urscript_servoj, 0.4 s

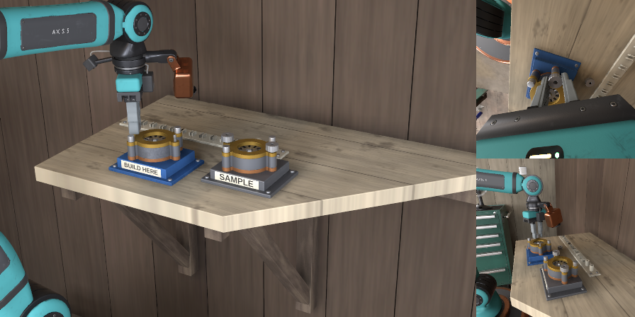R joints 13 -26 124 0 81 52, 385 -78 86, 0 0 -100, 91 42 0, 25. Camera -925 -918 712, 83 38 -42, 41 -91 -2
servoj([0.2341, -0.4500, 2.1668, -0.0003, 1.4200, 0.9047])
rq_move(198)

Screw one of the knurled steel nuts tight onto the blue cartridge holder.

servoj([0.2296, -0.4500, 2.1670, -0.0029, 1.4232, 1.9482])
rq_move(227)
